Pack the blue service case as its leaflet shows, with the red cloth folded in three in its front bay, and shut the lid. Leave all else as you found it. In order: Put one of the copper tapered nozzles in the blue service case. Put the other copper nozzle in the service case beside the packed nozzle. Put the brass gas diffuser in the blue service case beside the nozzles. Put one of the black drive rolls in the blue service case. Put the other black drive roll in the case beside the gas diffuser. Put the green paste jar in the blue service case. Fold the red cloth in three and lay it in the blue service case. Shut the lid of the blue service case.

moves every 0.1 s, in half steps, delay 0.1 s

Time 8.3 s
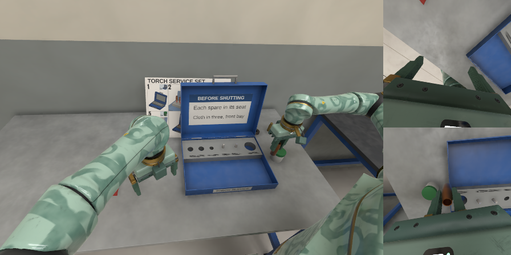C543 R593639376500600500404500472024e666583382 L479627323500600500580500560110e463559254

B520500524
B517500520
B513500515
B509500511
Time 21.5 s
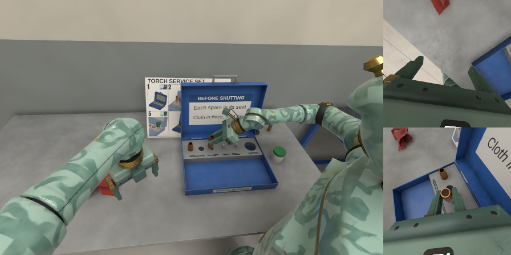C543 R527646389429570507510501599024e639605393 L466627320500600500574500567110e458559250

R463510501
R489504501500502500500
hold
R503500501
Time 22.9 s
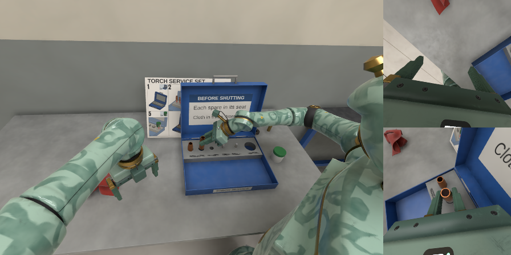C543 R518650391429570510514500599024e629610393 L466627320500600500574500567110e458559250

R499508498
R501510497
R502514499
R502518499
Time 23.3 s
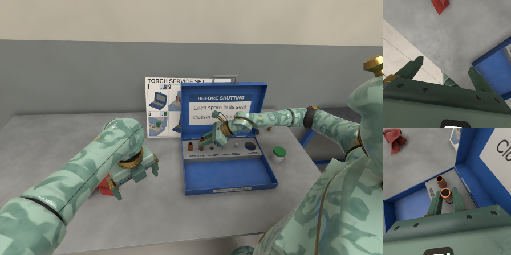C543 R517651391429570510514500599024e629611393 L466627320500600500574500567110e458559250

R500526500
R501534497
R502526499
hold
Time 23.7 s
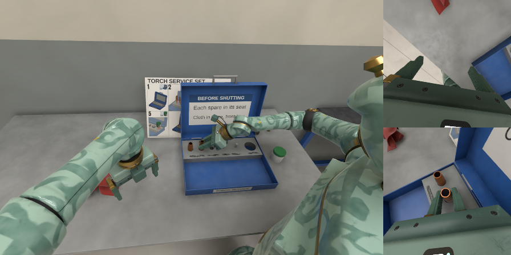C543 R517658391429570510514500599024e629613392 L466627320500600500574500567110e458559250

hold
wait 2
R500500500500500500510
R500500500500500500508
hold
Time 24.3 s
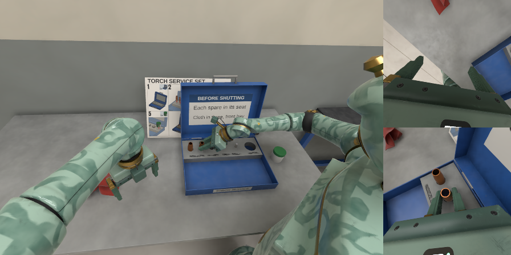C543 R518659391429570510514500599026e629614391 L466627320500600500574500567110e458559250

R502498499
R502494499
R502470499
R504446500502500499500
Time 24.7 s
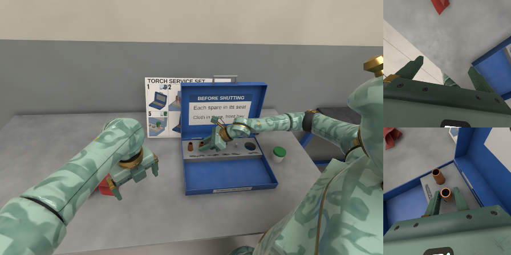C543 R518659391429570510514500599032e629614391 L466627320500600500574500567110e458559250

R525440502506494493500
R550448503511488486500
R572464504514482483500
R586480505516476477500
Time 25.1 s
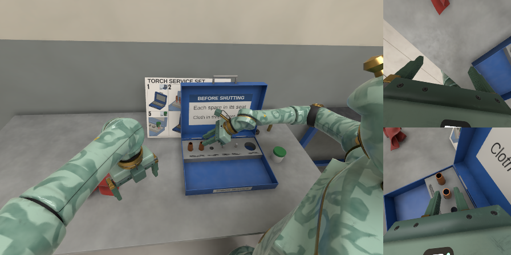C543 R523648391432572510510496599032e633607394 L466627320500600500574500567110e458559250

R592488504515474475500
R596490502515474475500
R597490501514474478500
R600492502513474476500
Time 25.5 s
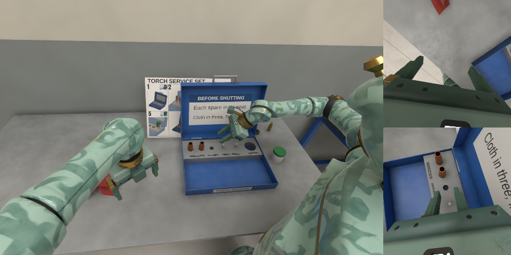C543 R541644392443581508491484598032e645597394 L466627320500600500574500567110e458559250

R600494502513472476500
R600494502512472477500
R600498507511472475500
R600500511509470476518
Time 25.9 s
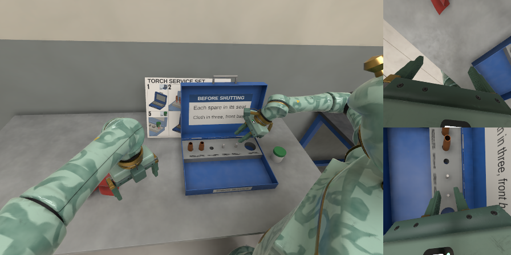C543 R562643393455589507470478593032e660589390 L466627320500600500574500567110e458559250

R601502518507470477500
R599504525507470477500
R598506532507470477500
R593510541507470477500
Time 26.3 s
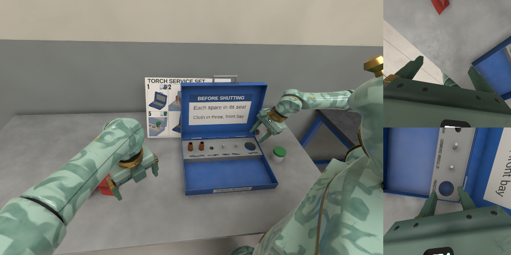C543 R580643395467594505450478584050e672583383 L466627320500600500574500567110e458559250

R590514553504470476500
R588516567503468477500
R579518576501470478500
R570522585502472479500
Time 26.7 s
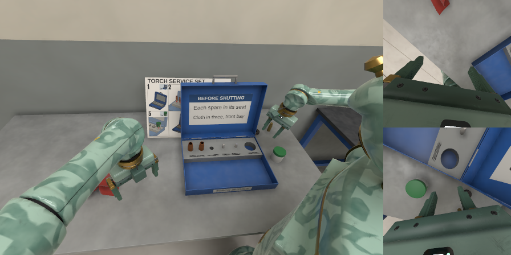C543 R601646406483598502428486568050e677580378 L467627320500600500574500567110e458559250

R560524591501474482500
R551524593501476482500
R540520583500482487500
R528516566501486488500
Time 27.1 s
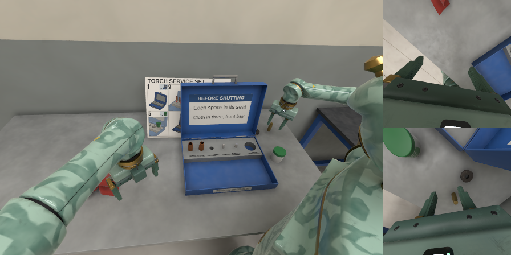C543 R613650422494600500416495555050e674582381 L467627320500600500574500567110e458559250

R516510539
hold
R503500501
hold
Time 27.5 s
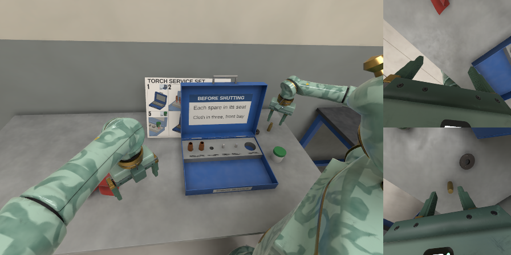C543 R618653433500600499412500548050e670584384 L466627320500600500574500567110e458559250

R501502502
R497518508
R495534513
R496544511
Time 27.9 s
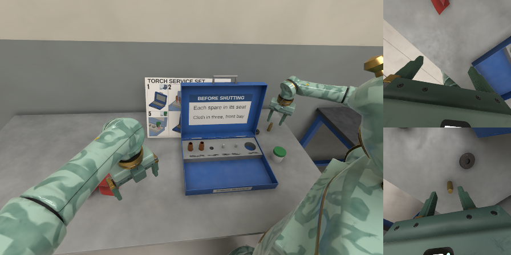C543 R618653434500600500412500548050e669585384 L467627320500600500574500567110e458559250

R500544504
R500528500
hold
hold
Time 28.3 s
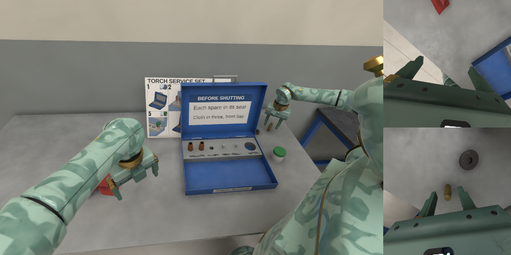C543 R617662436500600500412500548050e667588386 L467627320500600500574500567110e458559250

R500498500500498500462
hold
R500500500500500500500
hold
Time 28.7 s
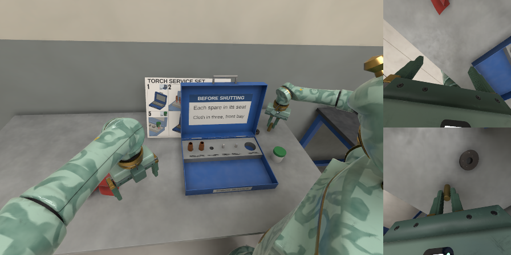C543 R617662436500600500412500547017e666588386 L467627320500600500574500567110e458559250

hold
R501500497500500500494
hold
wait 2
R500476491
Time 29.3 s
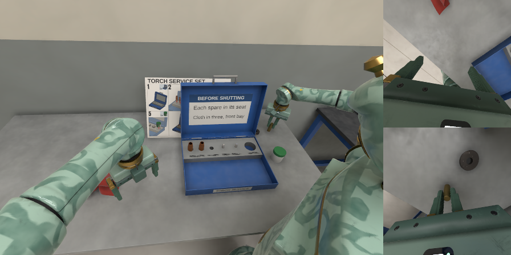C543 R617662435500600500412500547017e667588386 L467627320500600500574500567110e458559250

R497454475500498500500
R491448442500494500500
R486460412500490500500
R478466395498488501500
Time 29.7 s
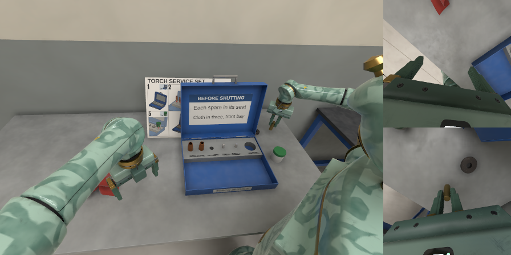C543 R616655430500600500411500546017e670585384 L467627320500600500574500567110e458559250

R472468396498488501500
R459468400498486501500
R445470409498482501500
R429474422498480501500
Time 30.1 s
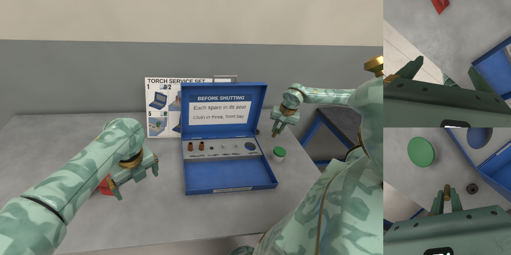C543 R611649411500600501408500539017e676581379 L467627320500600500574500567110e458559250

R414478436498480501500
R401484453498480501500
R395490467498480501500e406528554
R392494479500480500500
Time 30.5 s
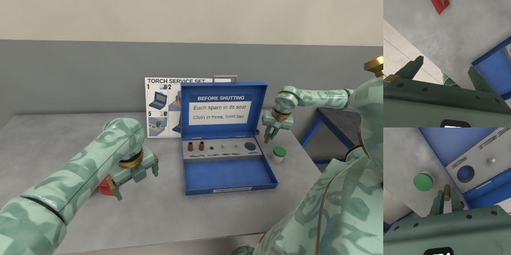C543 R596644396500600500403500525017e665586387 L467627320500600500574500567110e458559250

R389498489500480500500
R390506495500482500500
R389508498501482502500
R390512500501482502500
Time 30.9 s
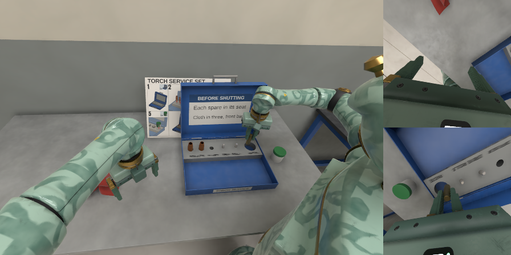C543 R570644393501600499400501510017e642591396 L467627320500600500574500567110e458559250

R389514498501482502500
R390518495501482502500
R395520491501482502500
R412518490501484502500
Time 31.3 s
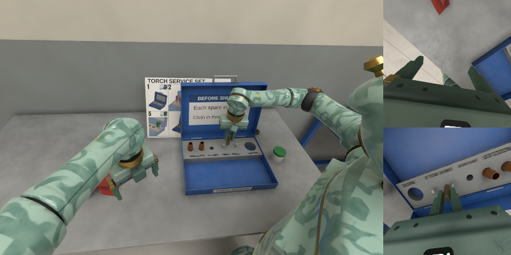C543 R547647392501600499400501497017e619593398 L466627320500600500574500567110e458559250

R430514490502488504500
R463508495
R488504499501498502500
hold
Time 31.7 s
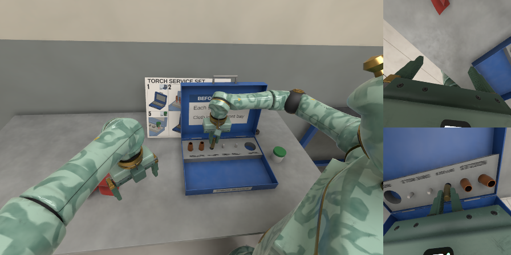C543 R532650390500600500401500488017e605594396 L466627320500600500574500567110e458559250

hold
R503504501
R502508504
R502512504
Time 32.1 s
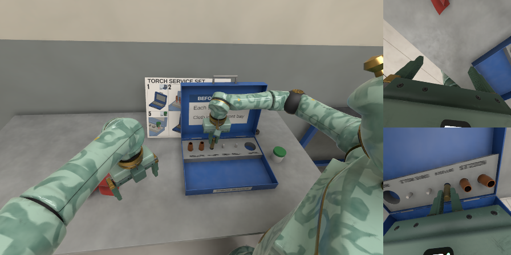C543 R532651390500600500401500488017e605595396 L466627320500600500574500567110e458559250

R501512502
R501510502
R501510502
R502512499
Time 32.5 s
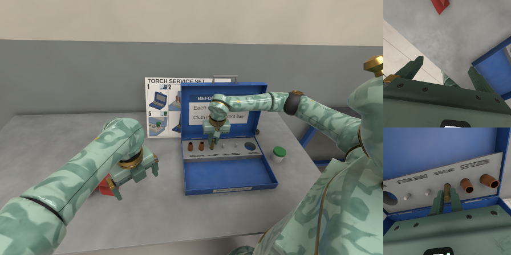C543 R532654391500600500401500488017e605596396 L466627320500600500574500567110e458559250

R501518497
R501528497
R500536500
R502526499
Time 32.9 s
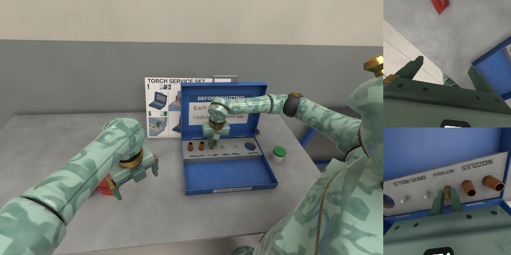C543 R532657391500600500401500488017e605598395 L466627320500600500574500567110e458559250

hold
hold
hold
hold
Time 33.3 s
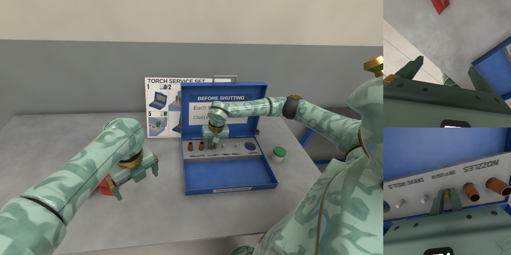C543 R532661391500600500401500488017e605600395 L466627320500600500574500567110e458559250

R500500500500500500510
R500498500500500500508
hold
hold
R502484499
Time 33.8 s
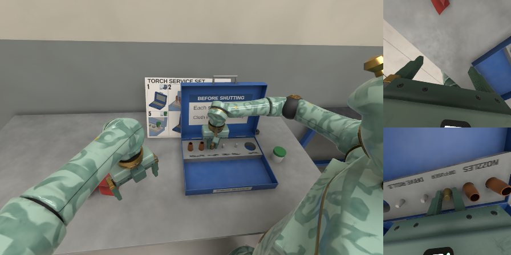C543 R532661391500600500401500488025e605600395 L466627320500600500574500567110e458559250

R502458499e503484505
R513440500501506502500e518478510
R533436500498516505500
R557448500498524510500
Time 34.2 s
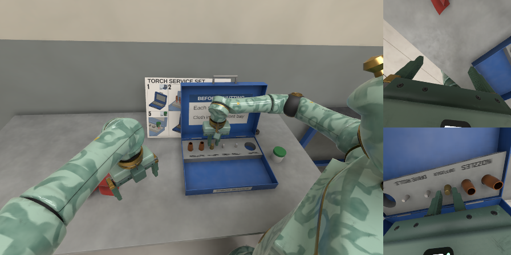C543 R532656391500600500401500489025e606597396 L466627320500600500574500567110e458559250

R573462502497530512500
R581474500495534513500
R586480500492536512500
R589482501492536512500
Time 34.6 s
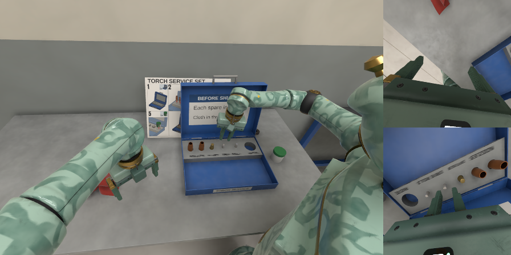C543 R547645391491600499401491510025e624595398 L467627320500600500574500567110e458559250

R589484503492534512500
R589488503492534512500
R588490506491534513500
R587492508490534511500
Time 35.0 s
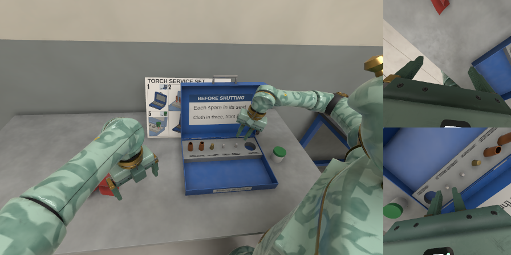C543 R565642392481598498408483535025e648594394 L467627320500600500574500567110e458559250

R586494509488534512500
R578500512488534512500
R576502516488534512500
R571506520485534511540
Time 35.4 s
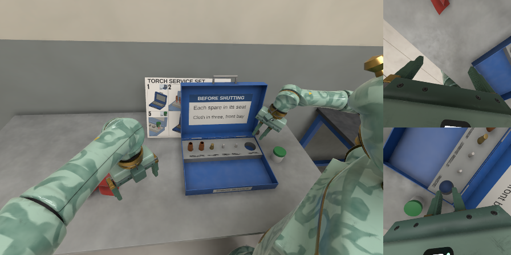C543 R583641395471596497422478558025e670586384 L467627320500600500574500567110e458559250

R564510525485534511540
R555514530485532511525
R549518535484532514500
R540522539483532512500
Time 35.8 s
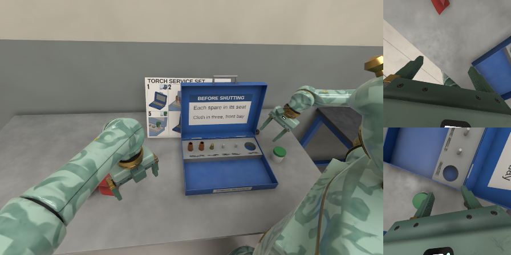C543 R596643400462592495440479577068e681574373 L467627320500600500574500567110e458559250

R530528546483532512500
R517532552483530510500
R506538557483530510500
R492542565483530510500
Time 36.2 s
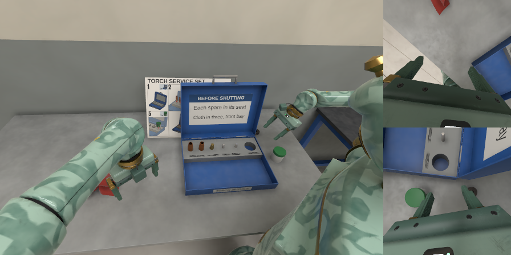C543 R602649409453588494461485591068e683573372 L467627320500600500574500567110e458559250

R480548571481530511500
R473546570483528510500
R471542562486522508500
R479526540492514506500
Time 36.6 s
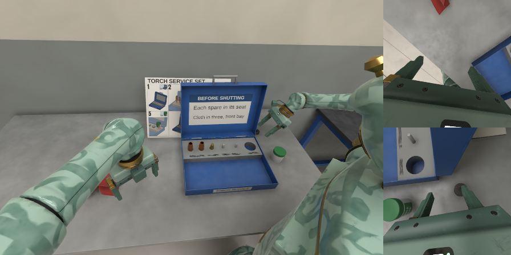C543 R599658423444583492482497598068e676583379 L467627320500600500574500567110e458559250

R489512518
hold
hold
hold
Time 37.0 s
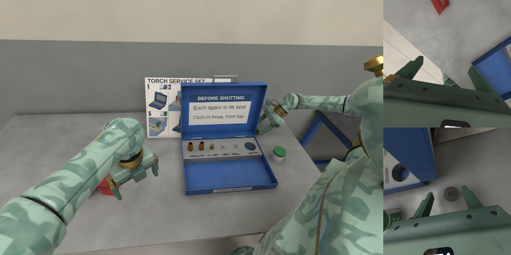C543 R596662429441581493488500599068e672588382 L467627320500600500574500567110e458559250

hold
R497508503
R497520508
R496526506
R499526503
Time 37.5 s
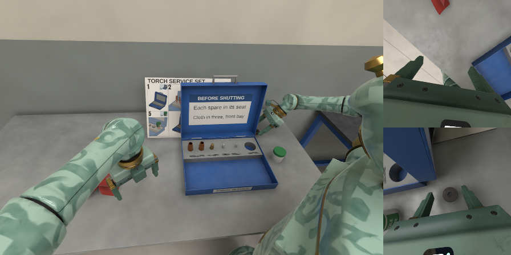C543 R596664430442581493488500599068e671590383 L467627320500600500574500567110e458559250

R500516500
hold
hold
R500498500500500500466
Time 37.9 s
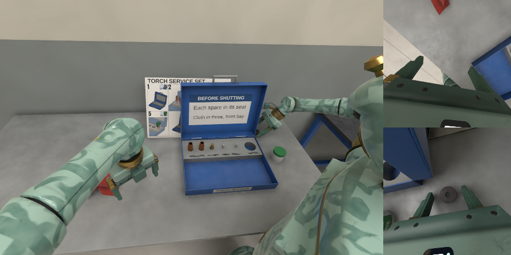C543 R596668430441581493488500599068e669592383 L467627320500600500574500567110e458559250

hold
hold
hold
hold
R502498499500502500494
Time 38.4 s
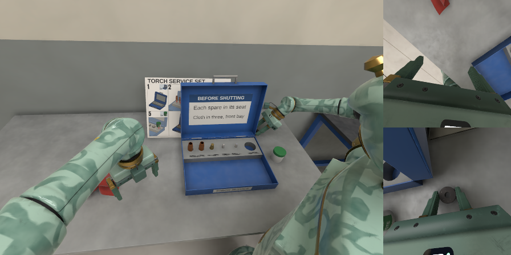C543 R596668430441581493488500599039e669592383 L467627320500600500574500567110e458559250

hold
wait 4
R497498499
hold
hold
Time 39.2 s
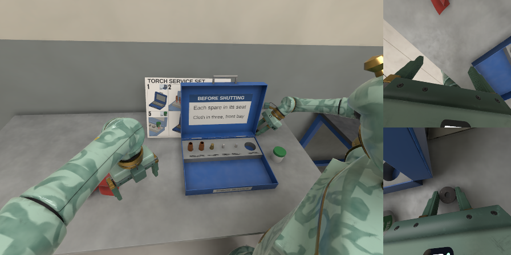C543 R596668430441581493489500599039e669591383 L467627320500600500574500567110e458559250

R502496499
hold
R501494497
R504474489
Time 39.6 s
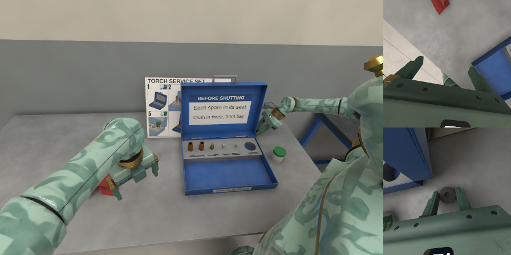C543 R596667430442581493489500599039e669591383 L467627320500600500574500567110e458559250

R509454476
R520448447500504500500
R525454416500508500500
R515458398498510501500
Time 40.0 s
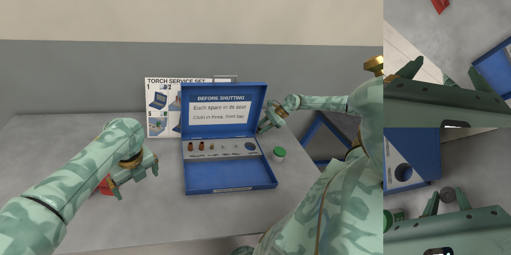C543 R597660425442581494490500599039e675585380 L466627320500600500574500567110e458559250

R496460396498510501500
R463464409498510501500
R433470425498510501500
R409480445498508501500
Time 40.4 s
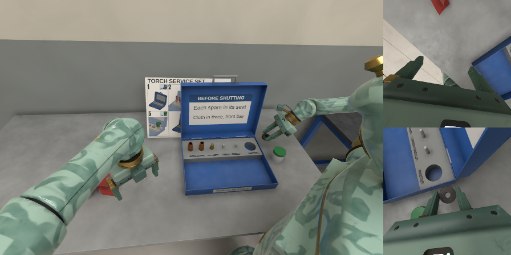C543 R598653407442581499497499600039e683572372 L467627320500600500574500567110e458559250

R394490461499506503500
R391498473499506503500
R395502482501506502500
R406504488e431570542
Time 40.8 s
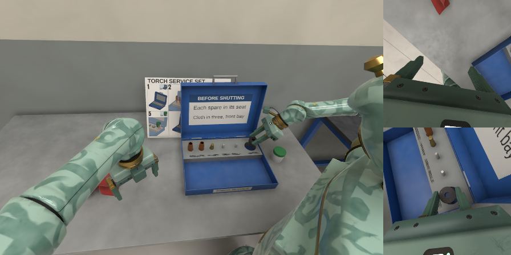C543 R576650396441581501503501600039e676584379 L467627320500600500574500567110e458559250

R426506492500504500500e441550534
R461502496
R488500497
hold
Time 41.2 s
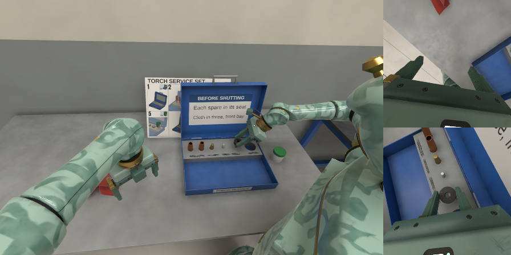C543 R560651395441581503506501600039e664595386 L466627320500600500574500567110e458559250

hold
hold
hold
R504500498
hold
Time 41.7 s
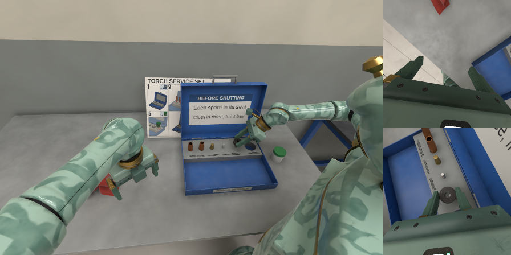C543 R560651394441581503506501600039e664595386 L466627320500600500574500567110e458559250

hold
R500500500502500499500
hold
hold
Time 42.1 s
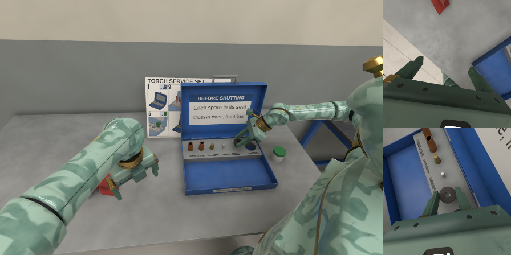C543 R560652394441581503506501600039e664595386 L466627320500600500574500567110e458559250

R501502502
R499508507
R499512507
R501510502
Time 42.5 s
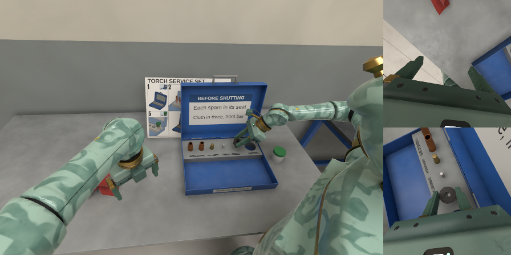C543 R560653395442581503505500600039e664595386 L467627320500600500574500567110e458559250

R502508499
R501510497
R500514500
R502518499
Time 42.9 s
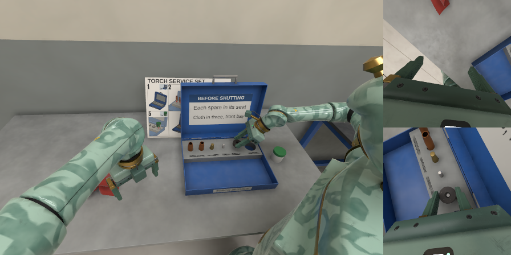C543 R560655395442581503506500600039e663596386 L467627320500600500574500567110e458559250

R502520499
R501520497
R499512498
hold
